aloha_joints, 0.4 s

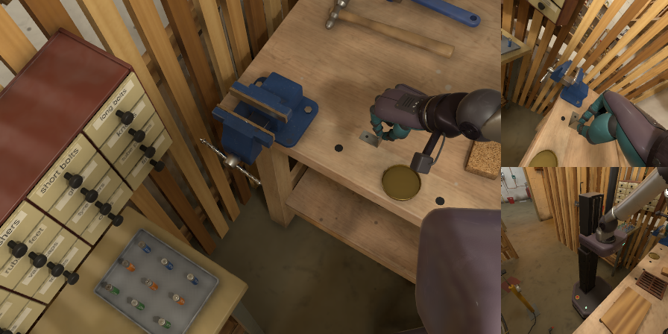R joints 3 39 63 114 -38 10 -7, 320 416 191, 1 14 -99, 10 98 14, 0, tips 15 38 124, 17 52 126, 6 45 63, -10 43 57, -22 42 52. Torso joints 778. Camera -142 266 1098, 28 32 -91, 55 -82 -12
[0.048, 0.688, 1.093, 1.989, -0.661, 0.166, -0.120, 0.00, 0.015, 0.038, 0.124, 0.017, 0.052, 0.126, 0.006, 0.045, 0.063, -0.010, 0.043, 0.057, -0.022, 0.042, 0.052, 0.778]

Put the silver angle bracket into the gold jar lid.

[0.203, 0.804, 1.011, 2.127, -0.749, 0.027, -0.258, 0.00, 0.016, 0.044, 0.123, 0.018, 0.046, 0.124, 0.006, 0.045, 0.063, -0.010, 0.043, 0.057, -0.022, 0.042, 0.052, 0.778]
